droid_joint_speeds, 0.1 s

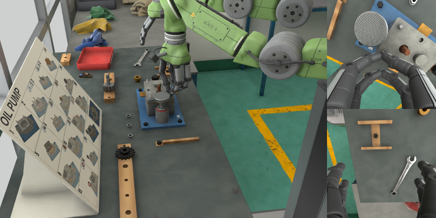R joints 33 -13 92 31 123 144 90, 444 -432 111, 0 0 -100, 100 1 0, 126, tips 18 -74 147, 18 74 146, -18 74 147, -18 -75 147. L joints -37 -5 76 42 60 -148 -143, 444 -71 94, 0 0 -100, 51 -86 0, 0, tips 19 6 146, 18 -7 147, -18 -5 146, -18 5 146. Torso joints 822. Base. Camera 584 834 606, -10 -84 -54, -99 12 -2

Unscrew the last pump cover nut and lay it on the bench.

[0.00, -0.02, -0.01, 0.02, 0.01, -0.02, 0.02, 0.00, 0.000, 0.000, 0.000, 0.000, 0.000, 0.000, 0.000, 0.000, 0.000, 0.000, 0.000, 0.000, -0.02, 0.14, 0.04, -0.29, -0.20, 0.23, 1.68, 1.00, 0.000, 0.000, 0.000, 0.000, 0.000, 0.000, 0.000, 0.000, 0.000, 0.000, 0.000, 0.000, 0.007, 0.000, 0.000, 0.00]
